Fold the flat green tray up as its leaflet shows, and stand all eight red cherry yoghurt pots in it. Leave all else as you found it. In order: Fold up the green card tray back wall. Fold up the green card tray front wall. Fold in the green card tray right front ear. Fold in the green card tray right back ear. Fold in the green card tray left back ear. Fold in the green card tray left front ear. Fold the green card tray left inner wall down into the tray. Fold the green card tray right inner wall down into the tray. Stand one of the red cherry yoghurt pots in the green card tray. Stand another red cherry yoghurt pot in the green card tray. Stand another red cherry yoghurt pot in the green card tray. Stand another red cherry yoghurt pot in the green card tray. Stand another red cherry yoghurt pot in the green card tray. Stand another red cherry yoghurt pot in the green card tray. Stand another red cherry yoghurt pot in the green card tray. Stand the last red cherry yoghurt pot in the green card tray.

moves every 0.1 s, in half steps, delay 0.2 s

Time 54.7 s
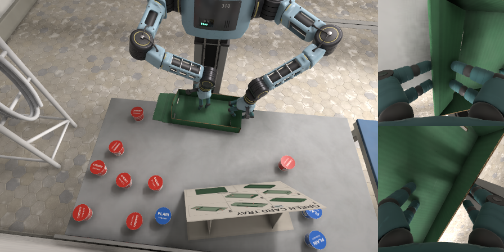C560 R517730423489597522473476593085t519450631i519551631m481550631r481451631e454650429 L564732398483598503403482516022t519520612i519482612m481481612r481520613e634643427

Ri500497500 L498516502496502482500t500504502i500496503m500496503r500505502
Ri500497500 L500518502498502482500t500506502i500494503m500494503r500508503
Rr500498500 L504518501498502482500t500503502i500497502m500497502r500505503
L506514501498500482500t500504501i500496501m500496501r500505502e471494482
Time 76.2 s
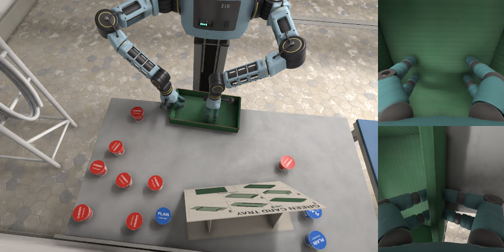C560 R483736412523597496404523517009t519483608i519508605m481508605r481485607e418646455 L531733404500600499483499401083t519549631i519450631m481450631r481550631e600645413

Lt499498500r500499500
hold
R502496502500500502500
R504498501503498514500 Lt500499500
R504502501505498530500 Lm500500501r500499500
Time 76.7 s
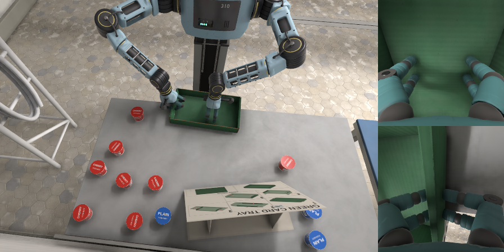C560 R483736412525597496405526517008t519484608i519508605m481508605r481485607e418646456 L531733404500600499483499401083t519549631i519450631m481450631r481550631e600645413

R502506502507498541500
R502510502508500543500
R502512502506500534500
R502514502i500494495m500493495r500509494 Lt500500501i500503501
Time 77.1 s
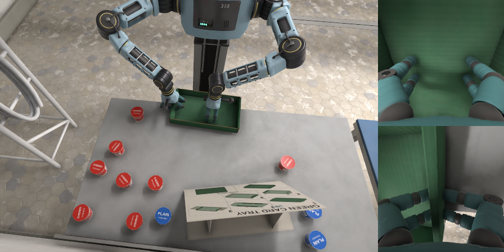C560 R483737412515599498403515517008t519484608i519508605m481508605r481486607e421645452 L531733404500600500483500401083t518549631i519450631m481450631r481550631e600645413

R504510501500498510500t500499500i500498499m500498499r500502500
R504506501t500498500i500502502m500502502r500497502 Lm500499500
R504496501t500496500i500504502m500504502r500495502e508494492
R504486501t500499500i500501501m500501501r500498501 Li500502500m500499499
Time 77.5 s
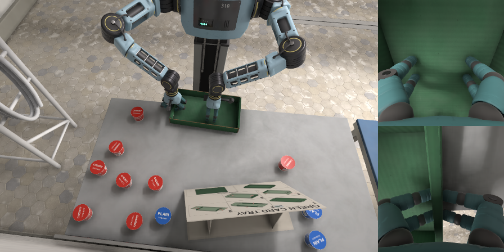C560 R482738412502600500402502518006t519485608i519507603m481508603r481488604e425644446 L531733404500600500483500401083t518549631i519451632m481451632r481550631e600645413

R504466499t500497500i500503501m500502501r500497501 Lr500501500
R502446500t500494501i500508501m500508501r500494502
R502424502t500493502i500514503m500515503r500492503 Lm500499500
R502416502500502502500t500496501 Lt500501500
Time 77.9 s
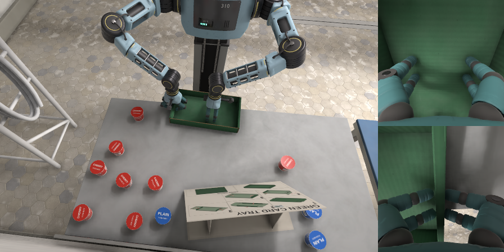C560 R483736412501600500401501517013t519482608i519511605m481511605r481484606e426643446 L531733404500600499483499401083t518549632i519451631m481450631r481550631e600645413

R504434501502516502500t500488509i500518512m500519512r500485511
R506458499502532502500t500481518i500526523m500526523r500474523
R508480498502544500500t500476520i500523521r500476521 Li500501501
R508492498500550500500i500514513m500513513r500485513e507494494 Lt500501500r500499500
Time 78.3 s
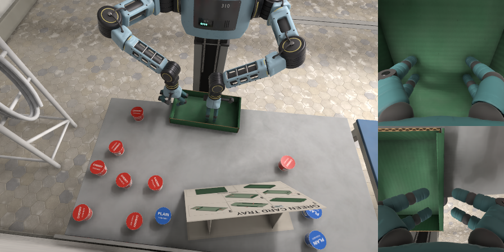C560 R483724412500600499402500518035t519474611i519525610m481526610r481476610e423638448 L531733404500600499483499401083t518550631i519451631m481450631r481550631e600645413

R508494498500552500500i500508505m500507505r500492505 Lm500498500
R508496500500552500500 Lt500501499i500501500
R508496500500552500500
R508496500500552500500r500499500
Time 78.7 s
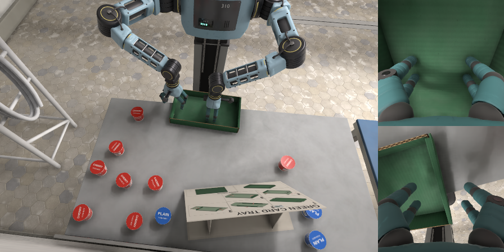C560 R484722412500600500409500542081t519451631i519547630m481547630r481452631e424637448 L531733404500600499483499401083t518549631i519451631m481450631r481550631e600645413

R508496500500552500500 Lt501501500
R508496498500554500500
R508496498500554500500 Li500501501
R508496498500554500500 Lm500500501
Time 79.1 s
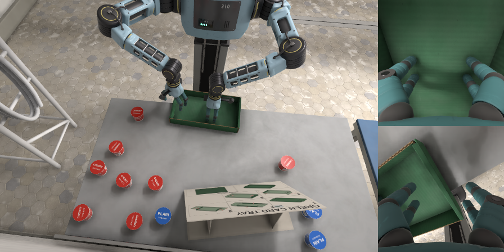C560 R485721412500600500425500566084t519450631i519550631m481550631r481450632e424637448 L531733404500600500483500401083t518550630i519450631m481449631r481550631e600645413

R508496500500552500500 Lm500501500
R508494500500552500500 Lt500500501m500501500
R508494500500552500500e505496495 Lr500500501
R508496500500552500500e505494495
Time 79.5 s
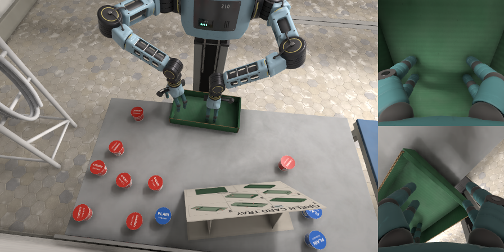C560 R486721411500600500447500585084t519450631i519550631m481550631r481450631e424638447 L531733404500600500483500401084t519550631i519450631m481449631r481550631e600645413

R508496498500552500500
R510496498500552500500
R510496498500552500500
R508496498500554500500 Lt499500500i500500501
